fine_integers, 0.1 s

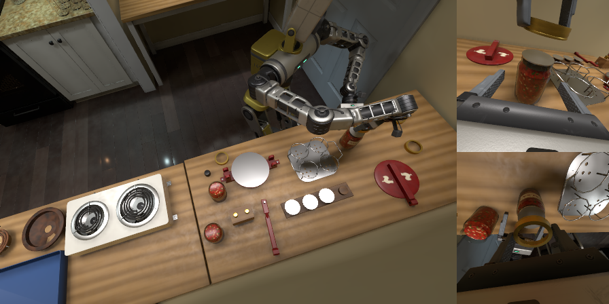R 474 -8 179, -29 8 -95, -26 -96 0, 73. L 445 26 85, 63 -75 -21, -77 -64 0, 110. Base. Camera 450 -752 1030, -36 27 -89, 73 68 -9
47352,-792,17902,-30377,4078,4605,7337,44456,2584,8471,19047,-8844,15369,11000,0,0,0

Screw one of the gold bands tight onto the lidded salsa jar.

47355,-791,17906,-30370,4084,4612,5977,46173,339,7258,19046,-8843,15362,11000,2,0,0
